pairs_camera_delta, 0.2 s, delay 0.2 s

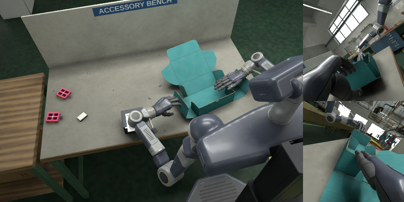R 461 -55 1466, -23 79 57, -90 4 -43, 28, tips 50 105 74, 26 143 97, 4 153 102, -17 145 97, -40 122 87. L 125 45 1308, 64 15 76, -59 73 35, 48, tips 15 -16 124, 21 -78 125, 4 -80 125, -13 -80 121, -27 -82 109. Base. Camera 1172, -6 -60 -79

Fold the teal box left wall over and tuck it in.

R: position x=+3 y=+8 z=+7 rotation rx=+1.0 ry=+0.4 rz=-0.7 grip=+3 thumb thumb_x=+0 thumb_y=-4 thumb_z=+6 middle middle_x=+0 middle_y=+0 middle_z=+0 ring ring_x=+0 ring_y=+0 ring_z=+0 little little_x=+0 little_y=+2 little_z=-3 | L: position x=+17 y=+4 z=+21 rotation rx=+0.9 ry=+1.6 rz=-1.1 grip=+2 thumb thumb_x=+0 thumb_y=+2 thumb_z=+0 index index_x=+0 index_y=-1 index_z=+0 middle middle_x=+0 middle_y=+0 middle_z=+0 ring ring_x=+0 ring_y=+0 ring_z=+0 little little_x=+0 little_y=+0 little_z=+0 | base forward=+0 left=+0 turn_left=+0.0
